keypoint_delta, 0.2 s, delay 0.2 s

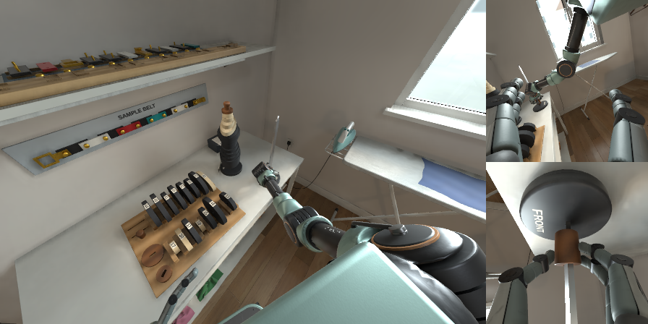R 158 707 676, 31 68 67, -91 -1 42, 33, tips 0 -25 145, 12 24 146, -12 25 146. L -79 475 38, 82 -5 56, 54 40 -75, 126, tips 0 75 145, 12 -74 147, -12 -74 147. Base. Head -26 43. Camera 784, 0 68 73, 100 0 0

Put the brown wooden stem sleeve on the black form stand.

R499517498486500506514500493t500514496i500488497m500487497 L500500500500500499500500499 B500500500
